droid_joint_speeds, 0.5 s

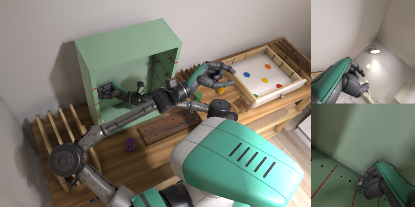R joints 80 18 -81 76 141 5 22, 648 162 207, 3 100 1, 100 -3 -7, 2, tips 15 33 124, 16 57 125, 7 44 69, -10 41 61, -22 40 55. L joints 113 33 -68 120 103 -3 91, 282 -159 574, -63 -77 11, -76 58 -30, 9, tips 15 -30 124, 15 -65 125, 7 -43 74, -10 -40 66, -22 -39 59. Torso joints 193. Base. Camera -32 327 1126, 47 -34 -81, -46 -88 10

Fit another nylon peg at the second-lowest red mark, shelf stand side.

[0.02, -0.02, -0.03, -0.01, 0.01, 0.01, 0.00, 1.00, 0.000, 0.000, 0.000, 0.000, 0.000, 0.000, 0.000, 0.000, 0.000, 0.000, 0.000, 0.000, 0.000, 0.000, 0.000, 0.00, 0.00, 0.00, 0.00, 0.00, 0.00, 0.00, 0.90, 0.000, 0.000, 0.000, 0.000, 0.000, 0.000, 0.000, 0.000, 0.000, 0.000, 0.000, 0.000, 0.000, 0.000, 0.000, 0.000, 0.000, 0.000, 0.000]
